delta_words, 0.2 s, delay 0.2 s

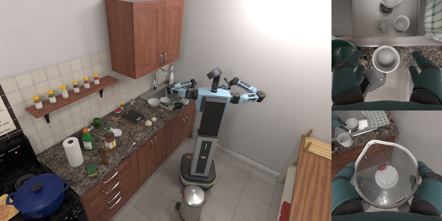R 734 1064 2065, -38 75 54, 82 1 57, 112, tips 19 -67 128, 19 67 129, -19 60 133, -19 -62 132. L 321 1212 2122, -27 94 21, 59 -1 80, 105, tips 19 60 131, 19 -60 131, -19 -60 131, -19 60 131. Base. Camera 2231, 3 57 82, 100 -6 0

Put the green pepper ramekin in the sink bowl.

R right 0 close 10t499519505i501470505m501441496r502561497 L right 2 up 1 near 4 tipnear 1 ccw 1 close 1t500499500i500501500m500500500r500500500 B500500500
